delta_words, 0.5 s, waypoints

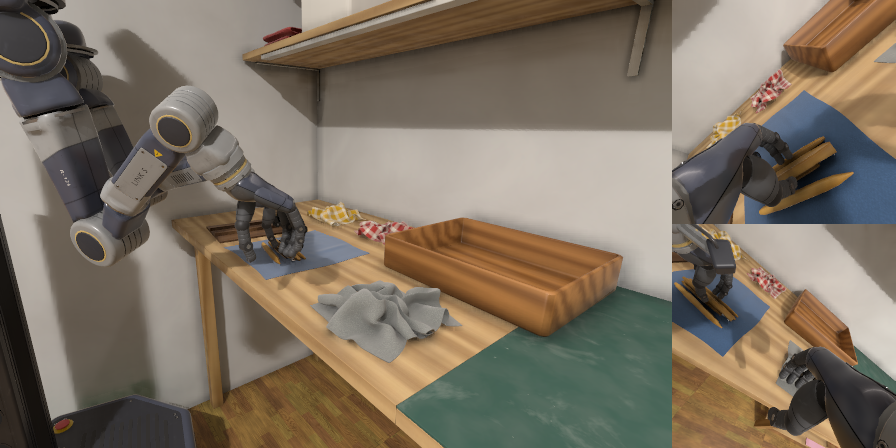R -111 201 563, 0 100 0, 82 0 58, 44, tips 15 18 124, 21 76 125, 4 76 125, -12 77 122, -28 79 109. L -129 275 843, 6 100 4, -86 7 -51, 24, tips 15 -27 124, 24 -66 125, 6 -66 126, -10 -41 65, -21 -39 59. Base. Camera 1070, 0 27 96, 100 -1 0

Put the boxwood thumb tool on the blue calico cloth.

R tipaway 0 close 1t500500500i500500500m500500500r500500500 L left 5 up 30 away 10 ccw 1 open 1t500500500i500500500m500500500r500501501l500500500
